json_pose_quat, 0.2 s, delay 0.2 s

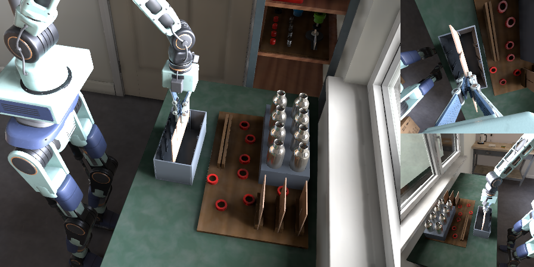R 434 36 197, 0 -9 -100, 100 1 0, 2. Base. Camera 669 -811 1101, -13 65 -75, 98 21 1
{"arm": {"position": [0.434, 0.036, 0.197], "rotation": [0.034, 0.703, 0.710, -0.032], "gripper": 0.002}, "base": [0.000, 0.000, 0.000]}

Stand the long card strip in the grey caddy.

{"arm": {"position": [0.433, 0.036, 0.146], "rotation": [0.034, 0.703, 0.710, -0.033], "gripper": 0.000}}
